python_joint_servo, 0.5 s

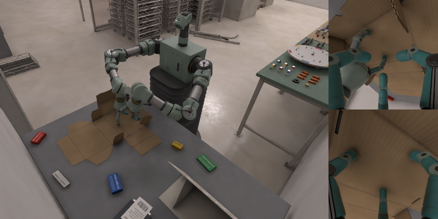R joints 90 14 -102 85 -116 93 134, 521 -25 17, 0 1 -100, 1 100 1, 110, tips 0 -63 147, 54 32 147, -56 32 147. L joints 72 27 -55 96 -137 122 110, 517 78 117, 0 -35 -94, 1 94 -35, 49, tips 0 34 134, 28 -16 133, -27 -16 133. Torso joints 287. Base. Camera 1033 838 976, -54 -51 -67, -72 69 5
right.servo_j([1.578, 0.243, -1.773, 1.485, -2.033, 1.629, 2.338])
right.gripper.move(0.110)
right.move_thumb(0.000, -0.063, 0.147)
right.move_index(0.054, 0.032, 0.147)
right.move_middle(-0.056, 0.032, 0.147)
left.servo_j([1.249, 0.480, -0.966, 1.681, -2.398, 2.132, 1.927])
left.gripper.move(0.049)
left.move_thumb(0.000, 0.034, 0.134)
left.move_index(0.028, -0.016, 0.133)
left.move_middle(-0.027, -0.016, 0.133)
torso.move(0.287)
base.move(0.000, 0.000, 0.000)

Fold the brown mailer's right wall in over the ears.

right.servo_j([1.558, 0.239, -1.787, 1.487, -2.048, 1.614, 2.342])
right.gripper.move(0.114)
right.move_index(0.058, 0.033, 0.147)
right.move_middle(-0.054, 0.034, 0.147)
left.servo_j([1.252, 0.415, -0.948, 1.498, -2.545, 1.881, 1.807])
left.gripper.move(0.048)
left.move_thumb(0.000, 0.032, 0.132)
left.move_index(0.028, -0.016, 0.132)
